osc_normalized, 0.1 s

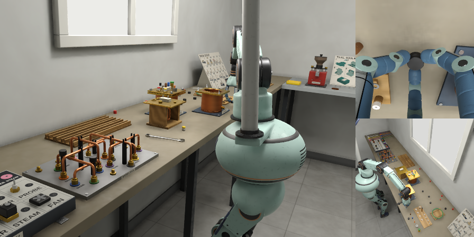R 250 -621 897, 0 0 -100, 42 91 0, 17, tips 0 -16 146, 15 9 146, -15 9 146. Base. Camera -324 1173 1306, 45 -85 -28, -88 -48 5

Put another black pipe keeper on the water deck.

[0.004, 0.013, 0.121, 0.000, 0.000, 0.000, 0.96, 0.000, 0.000, 0.000, 0.000, 0.000, 0.000, 0.000, 0.000, 0.000, 0.000, 0.000, 0.000]
